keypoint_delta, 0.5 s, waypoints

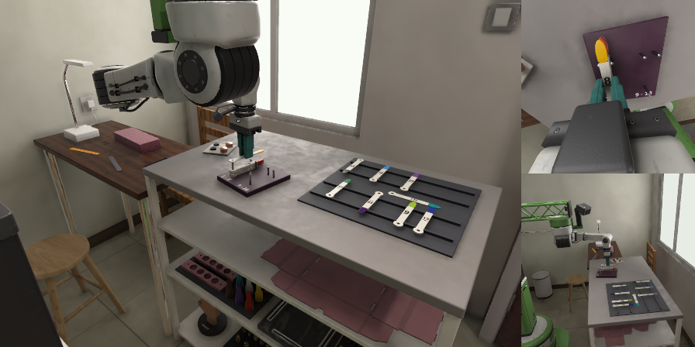R -50 395 961, 0 100 0, 66 0 -75, 15. Base. Camera 1321, -1 44 90, 100 1 0

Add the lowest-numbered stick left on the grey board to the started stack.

R500508500502501497496501505 B500500500
